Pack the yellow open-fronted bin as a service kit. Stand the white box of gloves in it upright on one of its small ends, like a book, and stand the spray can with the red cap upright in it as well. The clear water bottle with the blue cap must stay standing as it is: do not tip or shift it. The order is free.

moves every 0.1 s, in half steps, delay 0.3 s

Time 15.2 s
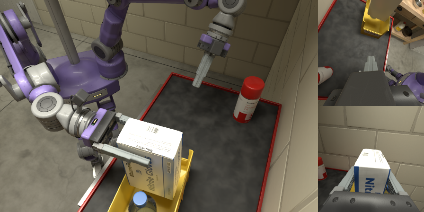C549 R495608316594508467466500406064e376597422 L523627383463582456407463510000e462590467

R496550493
R496544493
R498534494
R497526497
R499516498
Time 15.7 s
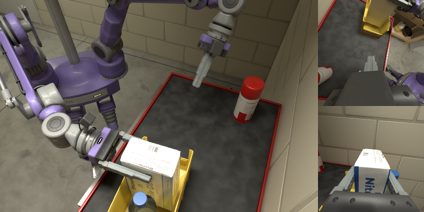C549 R495623314594508467467500406064e377599420 L523627383463582456407463510000e462590467

R500508500
hold
hold
R500500500500500500500
hold
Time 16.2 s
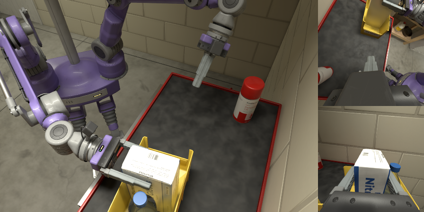C549 R494629314594509467467500406064e378601418 L523627383463582456407463510000e462590467

R500500500500500500511
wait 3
R500498500 L501500502500500500510
R500488500 L516498510497500497508
R500472500 L535496520491500492522
R500450500 L560494536486500486500
